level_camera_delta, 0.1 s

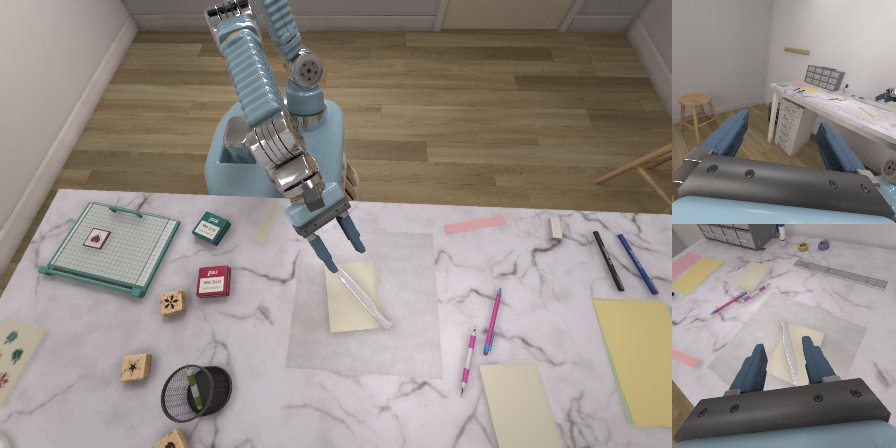R -5 518 190, 46 64 -62, -80 0 -60, 50. L 145 449 1028, 62 7 -78, -78 2 -62, 94. Camera 651, -3 90 44, 100 4 0

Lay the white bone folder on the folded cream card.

done
